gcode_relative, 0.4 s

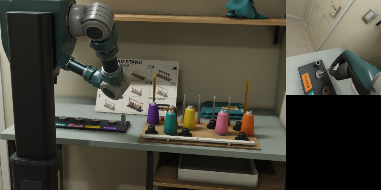R 481 192 145, 4 5 -100, 80 59 7, 0, tips 15 37 124, 17 55 126, 6 45 63, -10 43 56, -22 41 51. Base. Camera -1160 -483 602, 96 13 -26, 14 -99 2

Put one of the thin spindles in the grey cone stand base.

G91 G1 X0.2 Y0.8 Z-1.5
M100 (thumb) 0.1 -2.2 1.1
M100 (index) -0.7 1.5 1.0
